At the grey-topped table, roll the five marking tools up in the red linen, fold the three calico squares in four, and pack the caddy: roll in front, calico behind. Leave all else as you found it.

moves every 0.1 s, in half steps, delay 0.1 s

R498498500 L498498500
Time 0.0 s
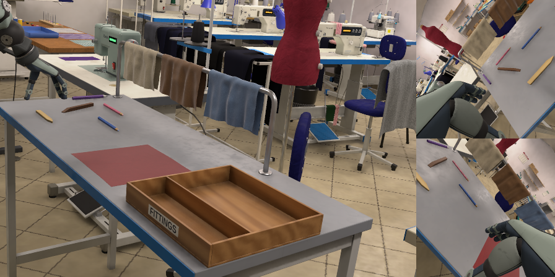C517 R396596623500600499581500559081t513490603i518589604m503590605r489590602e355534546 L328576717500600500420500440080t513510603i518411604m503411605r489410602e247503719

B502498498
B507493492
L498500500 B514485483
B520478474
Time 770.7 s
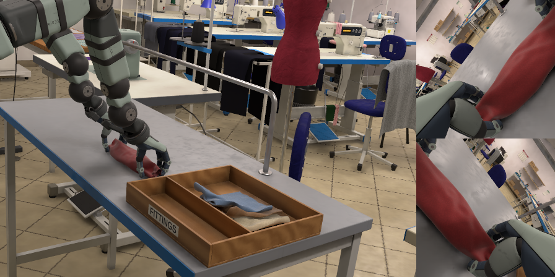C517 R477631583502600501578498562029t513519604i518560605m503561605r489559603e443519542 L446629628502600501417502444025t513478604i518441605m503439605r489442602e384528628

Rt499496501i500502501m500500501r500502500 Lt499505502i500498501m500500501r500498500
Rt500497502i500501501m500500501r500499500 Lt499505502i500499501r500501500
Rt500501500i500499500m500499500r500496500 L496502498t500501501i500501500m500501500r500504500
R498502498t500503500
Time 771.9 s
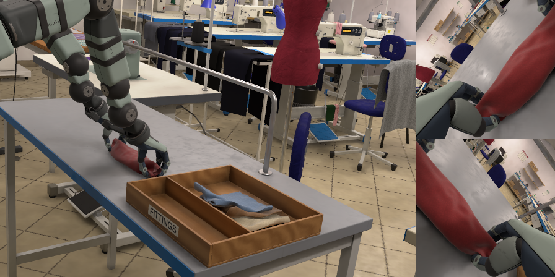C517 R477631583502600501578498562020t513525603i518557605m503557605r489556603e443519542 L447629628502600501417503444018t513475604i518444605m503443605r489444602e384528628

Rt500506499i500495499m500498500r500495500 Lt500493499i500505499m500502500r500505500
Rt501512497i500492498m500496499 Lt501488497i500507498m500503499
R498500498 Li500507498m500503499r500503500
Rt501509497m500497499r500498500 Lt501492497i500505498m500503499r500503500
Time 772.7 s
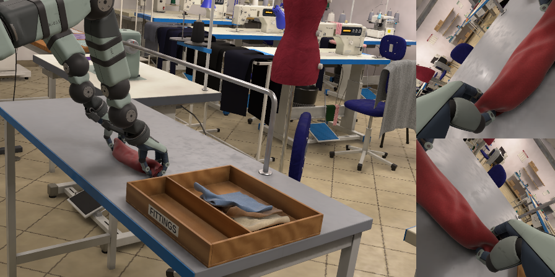C517 R477631583502600501578498562003t514535602i518550604m503552604r489550603e443519542 L447630628502600502417503444003t514465602i517451604m503447604r489451602e384528628

R500502500t499496501 Lt499504502i500499501m500499501
Rm500499500r500498500 Lm500500501r500502500
hold
R498502498t500497501i500502500r500500499 Lt500504501i500499500r500499500
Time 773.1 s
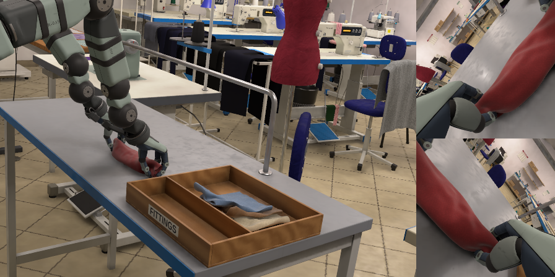C517 R477631583502600501578497562006t513532603i518548604m503552605r489547603e443519542 L447630628503600502417503444005t513467603i517451605m503448605r489452602e384528628

Rt500495502i500503501m500500501r500504500 Lt500506502i500498501m500500501r500496500
Ri500503501 Lm500501501
Rt499496502m500500501r500502500 L496502498t499504502i500499501r500499500
Rt500499500i500499500r500498500 Lt500501501i500501500r500502500
Rt500505499i500496499m500498499r500495500 Lt500494499i500505499m500502499r500506500
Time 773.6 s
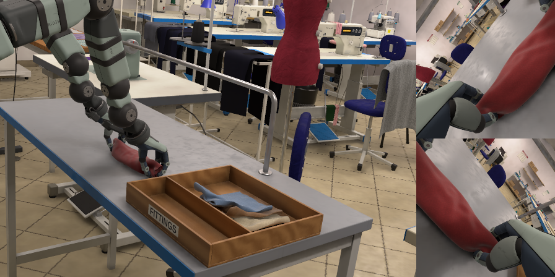C517 R477631583502600501578497562008t513531604i518551605m503551605r489551602e443519542 L447629628502600502417503444008t513469604i517449606m503448606r489449602e384528628

R498502498t501510497i500493498m500496499 Lt501490497i500507498m500504499
Rt501511497 L498502500i500506498r500504500
Rt501509497i499495498m500497499r500498500 Lt501491497i500506498m500504499r500502500
Rt501509497i499494498m500497499 L500502500t500493497i500505498r500502500
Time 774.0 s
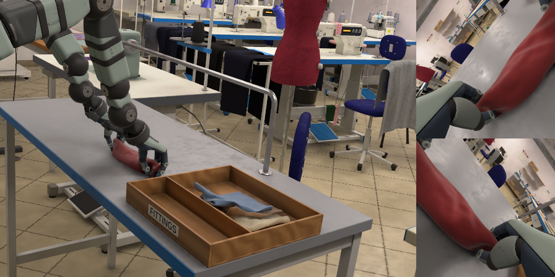C517 R477631583502600501578498562001t513535603i518548604m503548605r489546602e443519542 L447630628502600501417503444000t513465603i518452605m503451605r489455602e384528628

Rr500498500 Lt500495498i500504499m500502499
Lt500494498
Lt501491497i499507498m500503499
Rt501509496i500493498 Lt501490496
hold
R498502498 Lt501489496
hold
L498504500
Lr500501500
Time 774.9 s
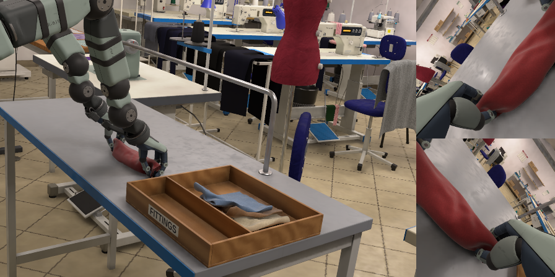C517 R477631583502600502578497562000t513535603i518548605m503548605r489544602e443519542 L447629628502600501417503444000t513465603i518452605m503452605r489457602e384528628

L498502500i500508498
Lm501503499
Li500508497
Li499508497m500504499
Lr500501500
Lt501488495
R498500500 L498500498
R498496500 L498498500
R498492500 L498492500
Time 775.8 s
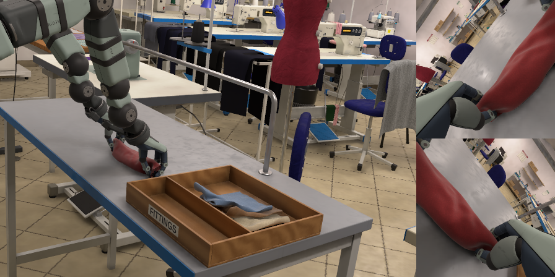C517 R477631583502600501578498562000t513535603i518548605m503548605r489544602e443518542 L447629628502600501417503444000t513465604i517453605m503453605r489458602e384528628

R498488500 L498488498
R498484498 L500482498
R498480498 L500480498
R496480498 L498480498
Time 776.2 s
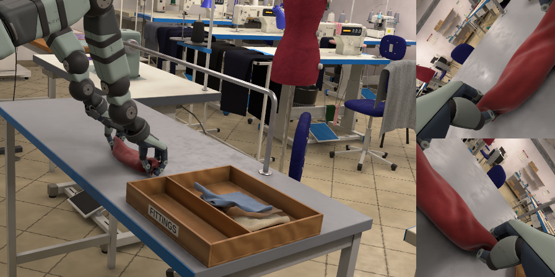C517 R477629583502600501578498562000t513535603i518548605m503548605r489544602e442516541 L447627628502600501417503444000t513465604i517453605m503453605r489458602e383525628

R496480498 L498480496
R498480500 L498480498
R496480498 L498480498
R496480498 L496480498
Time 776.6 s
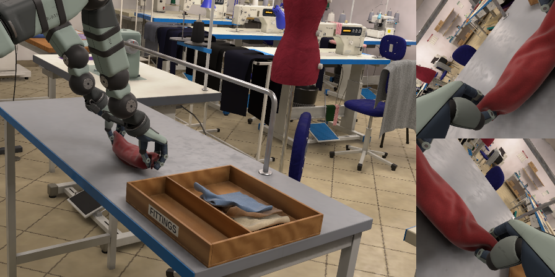C517 R477625583502600501578498562000t513535603i518548605m503548605r489544602e441512540 L447623628502600501417503444000t513465604i517453605m503453605r489458602e382522628

R496480498 L496480496
R496482498 L498480496
R496482498 L498482498
R496484496 L498484498
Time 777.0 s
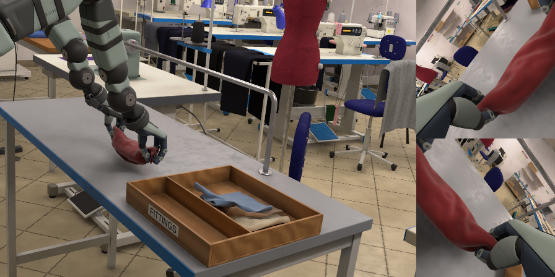C517 R476621583502600501578498562000t513535603i518548605m503548605r489544602e440509539 L447619627502600501417503444000t513465604i517453606m503453605r489458602e381519628

R496486496 L498484498
R498488498 L498488498
R498492498 L496492498
hold
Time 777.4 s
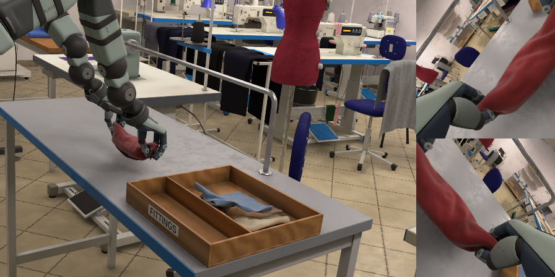C517 R476618582502600501579498562000t513535603i518548605m503548605r489544602e439507539 L446617627502600501417503444000t513465604i517453606m503453605r489458602e380518627

hold
L500498498
hold
hold
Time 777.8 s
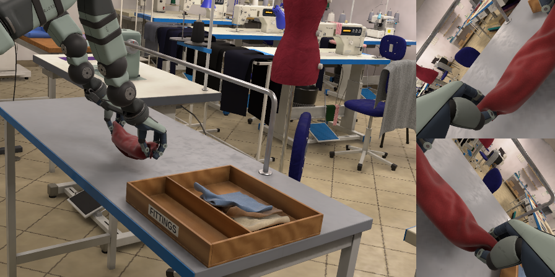C517 R476618582502600501579498562000t513535603i518548605m503548605r489544602e439507539 L446616627502600501417503444000t513465604i517453606m503453605r489458602e380518627

hold
hold
hold
hold
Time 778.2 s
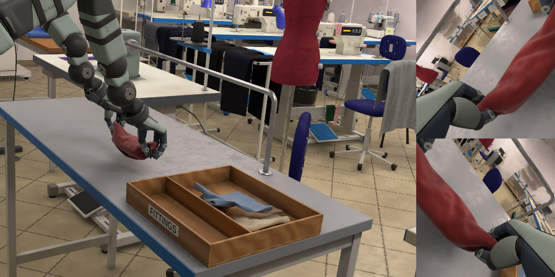C517 R476618582502600501579498562000t513535603i518548605m503548605r489544602e439507539 L446616627502600501417503444000t513465604i517453606m503453605r489458602e380518627

hold
hold
hold
hold
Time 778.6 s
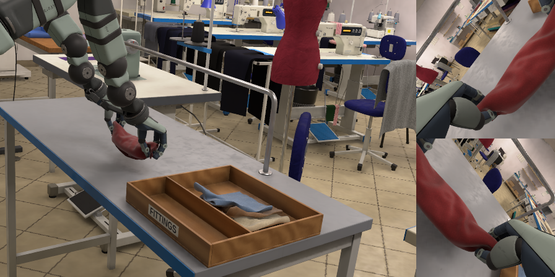C517 R476618582502600501579498562000t513535603i518548605m503548605r489544602e439507539 L446616627502600501417503444000t513465604i517453606m503453605r489458602e380518627

hold
hold
hold
hold
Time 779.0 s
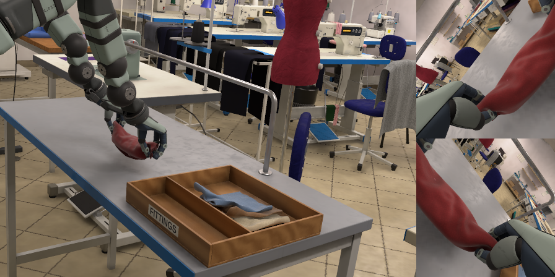C517 R476618582502600501579498562000t513535603i518548605m503548605r489544602e439507539 L446616627502600501417503444000t513465604i517453606m503453605r489458602e380518627

hold
hold
hold
hold
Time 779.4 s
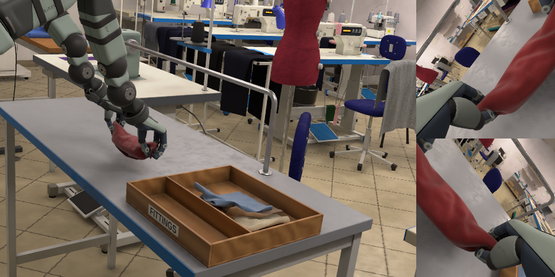C517 R476618582502600501579498562000t513535603i518548605m503548605r489544602e439507539 L446616627502600501417503444000t513465604i517453606m503453605r489458602e380518627

hold
hold
hold
hold
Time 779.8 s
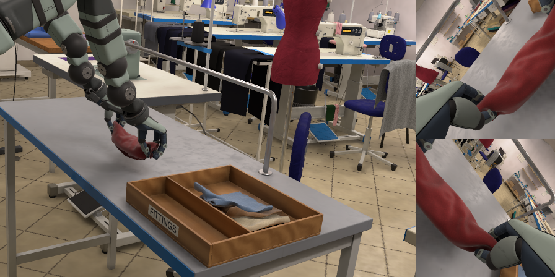C517 R476618582502600501579498562000t513535603i518548605m503548605r489544602e439507539 L446616627502600501417503444000t513465604i517453606m503453605r489458602e380518627

hold
hold
hold
hold
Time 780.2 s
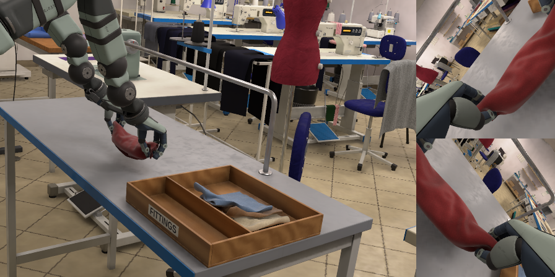C517 R476618582502600501579498562000t513535603i518548605m503548605r489544602e439507539 L446616627502600501417503444000t513465604i517453606m503453605r489458602e380518627

hold
hold
hold
hold
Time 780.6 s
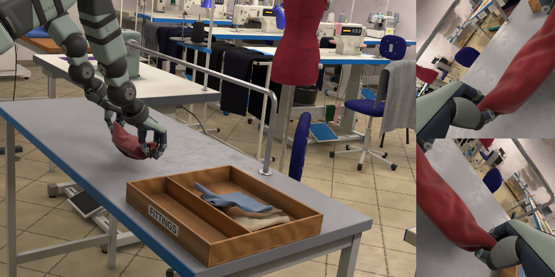C517 R476618582502600501579498562000t513535603i518548605m503548605r489544602e439507539 L446616627502600501417503444000t513465604i517453606m503453605r489458602e380518627

hold
hold
hold
hold
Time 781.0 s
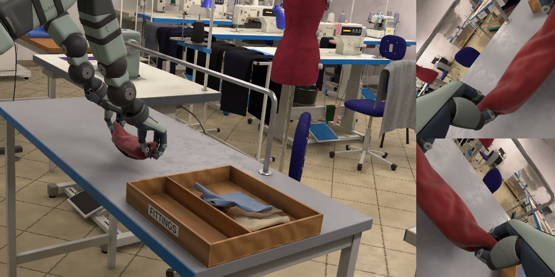C517 R476618582502600501579498562000t513535603i518548605m503548605r489544602e439507539 L446616627502600501417503444000t513465604i517453606m503453605r489458602e380518627

hold
hold
hold
hold
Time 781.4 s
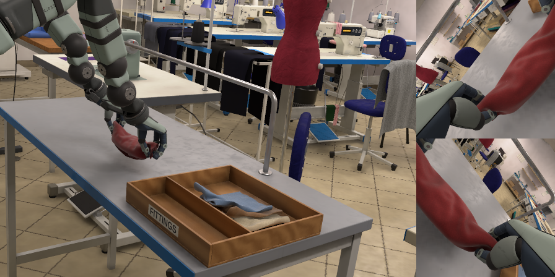C517 R476618582502600501579498562000t513535603i518548605m503548605r489544602e439507539 L446616627502600501417503444000t513465604i517453606m503453605r489458602e380518627

hold
hold
hold
hold
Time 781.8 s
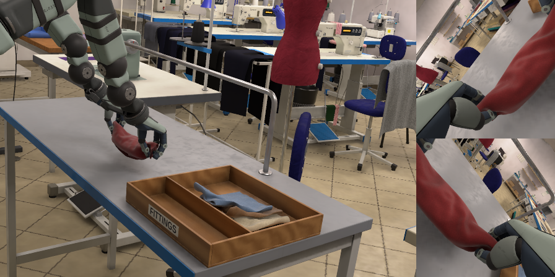C517 R476618582502600501579498562000t513535603i518548605m503548605r489544602e439507539 L446616627502600501417503444000t513465604i517453606m503453605r489458602e380518627

hold
hold
hold
hold
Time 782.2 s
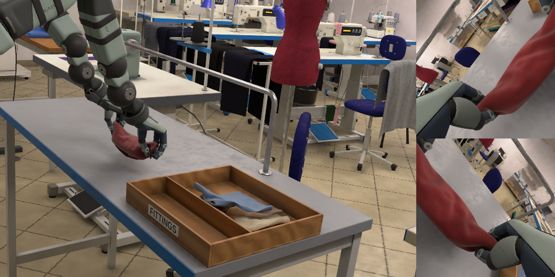C517 R476618582502600501579498562000t513535603i518548605m503548605r489544602e439507539 L446616627502600501417503444000t513465604i517453606m503453605r489458602e380518627

hold
hold
hold
hold
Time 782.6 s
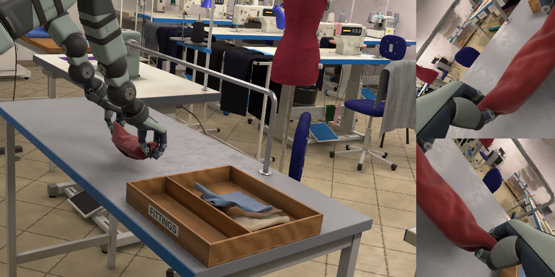C517 R476618582502600501579498562000t513535603i518548605m503548605r489544602e439507539 L446616627502600501417503444000t513465604i517453606m503453605r489458602e380518627

hold
R496494498 L496494498
R494490497 L496490496
R492486497 L495486493
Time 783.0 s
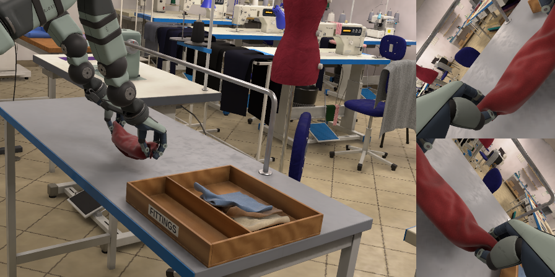C517 R476618582502600501579498562000t513535603i518548605m503548605r489544602e439506538 L446616627502600501417503444000t513465604i517453606m503453605r489458602e380517627

R490484495 L493482491
R487480493 L489478489
R485478490 L487476487
R483478490 L483478486
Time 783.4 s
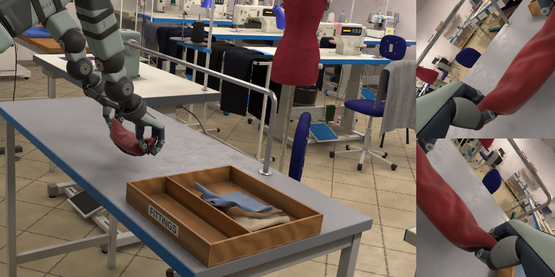C517 R474614581502600501579498562000t513535603i518548605m503548605r489544602e437503537 L445612625502600501417503444000t513465604i517453606m503453605r489458602e378513627

R479482486 L481480486
R477486486 L479484484
R477486484 L478486482
R477488484 L478486482
